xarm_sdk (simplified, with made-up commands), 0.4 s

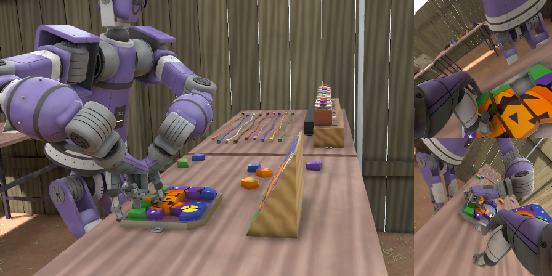R 392 -399 933, 0 0 -100, -7 100 0, 31, tips 15 15 125, 15 79 125, 7 43 74, -10 40 66. L 296 -227 872, 0 0 -100, 96 29 0, 23, tips 17 -20 107, 17 -72 108, 6 -45 63, -10 -42 56. Base. Camera 976 -1073 1252, -49 85 -20, 87 49 -6
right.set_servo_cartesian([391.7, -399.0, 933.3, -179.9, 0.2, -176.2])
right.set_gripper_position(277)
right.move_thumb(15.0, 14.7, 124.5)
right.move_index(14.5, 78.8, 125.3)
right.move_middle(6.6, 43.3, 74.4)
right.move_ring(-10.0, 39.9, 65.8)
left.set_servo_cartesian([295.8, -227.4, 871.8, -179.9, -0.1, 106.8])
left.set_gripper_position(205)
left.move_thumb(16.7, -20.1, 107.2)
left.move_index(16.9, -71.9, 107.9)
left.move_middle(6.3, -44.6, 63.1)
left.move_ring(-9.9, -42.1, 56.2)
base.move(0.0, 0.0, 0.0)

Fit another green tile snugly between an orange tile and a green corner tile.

right.set_servo_cartesian([391.7, -398.9, 933.4, -179.9, 0.2, -176.2])
right.move_thumb(15.0, 15.0, 124.5)
right.move_index(14.6, 79.0, 125.4)
right.move_middle(6.6, 43.3, 73.6)
right.move_ring(-10.0, 39.9, 65.9)
left.set_servo_cartesian([296.0, -227.4, 866.6, -180.0, 0.0, 106.9])
left.set_gripper_position(213)
left.move_thumb(16.7, -19.1, 107.2)
left.move_index(16.9, -72.9, 108.0)
left.move_middle(6.3, -44.7, 63.1)
left.move_ring(-9.9, -41.6, 56.1)
base.move(0.0, 0.1, 0.0)
